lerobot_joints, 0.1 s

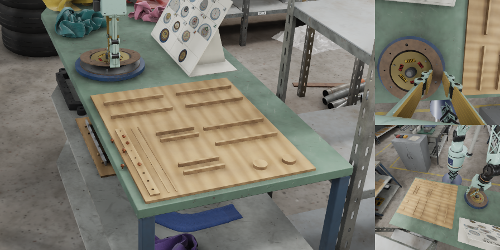R joints -61 42 106 -10 35 36, 419 626 75, 6 -9 -99, 54 -83 11, 34. Torso joints 164. Base. Camera 1235 -1117 919, -26 83 -50, 95 32 4
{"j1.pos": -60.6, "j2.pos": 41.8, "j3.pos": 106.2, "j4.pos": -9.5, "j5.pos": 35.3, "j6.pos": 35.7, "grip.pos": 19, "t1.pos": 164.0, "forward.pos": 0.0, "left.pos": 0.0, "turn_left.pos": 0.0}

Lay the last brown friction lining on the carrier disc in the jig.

{"j1.pos": -60.5, "j2.pos": 42.1, "j3.pos": 106.4, "j4.pos": -9.4, "j5.pos": 34.6, "j6.pos": 35.6, "grip.pos": 0, "t1.pos": 164.0, "forward.pos": 0.0, "left.pos": 0.0, "turn_left.pos": 0.0}
